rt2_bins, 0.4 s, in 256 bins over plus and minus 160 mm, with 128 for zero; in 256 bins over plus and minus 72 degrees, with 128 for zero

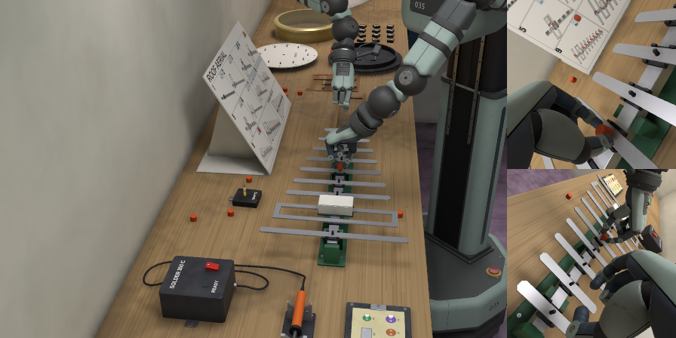R 420 0 922, 0 0 -100, 72 70 0, 14, tips 14 21 90, 14 58 92, 5 37 62, -8 34 55. L 566 143 878, 1 0 -100, -50 87 0, 4, tips 13 -28 104, 13 -50 105, 6 -38 53, -8 -36 47. Base. Camera 1447 1110 1638, -47 -72 -51, -82 57 -5

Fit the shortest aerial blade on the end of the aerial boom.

0 128 128 128 128 128 128 212 128 128 128 128 128 128 128 128 128 128 128 128 128 129 124 128 128 128 255 128 128 128 128 128 128 128 128 128 128 128 128 128 128 128
